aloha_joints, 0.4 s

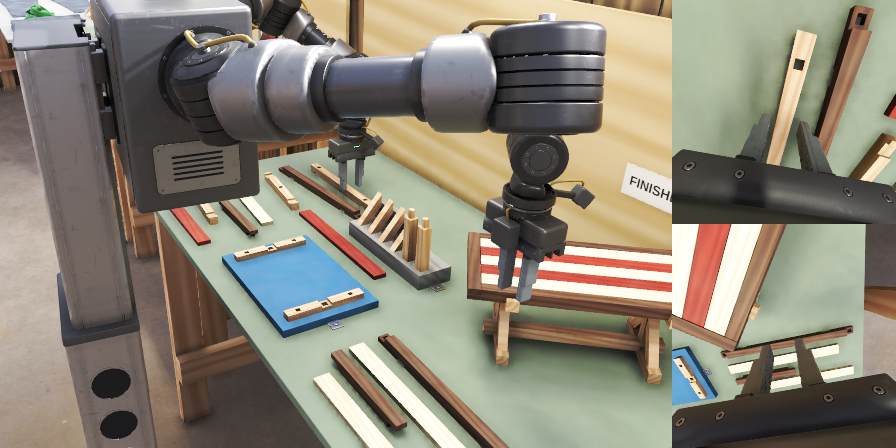R joints 111 56 -122 118 -72 4 -38, 441 -391 204, 0 0 -100, 12 -99 0, 28. L joints 88 41 -125 86 -54 1 -127, 528 376 39, 0 0 -100, -99 -12 0, 34. Torso joints 824. Base. Camera -108 -1026 714, 35 82 -46, 92 -39 1
[1.535, 0.708, -2.177, 1.496, -0.944, 0.020, -2.218, 0.31, 1.945, 0.979, -2.132, 2.060, -1.257, 0.068, -0.658, 0.25, 0.824, 0.000, 0.000, 0.000]

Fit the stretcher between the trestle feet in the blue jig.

[1.488, 0.692, -2.180, 1.453, -0.908, 0.011, -2.236, 0.31, 1.944, 0.979, -2.133, 2.060, -1.257, 0.068, -0.658, 0.25, 0.824, 0.000, 0.000, 0.000]
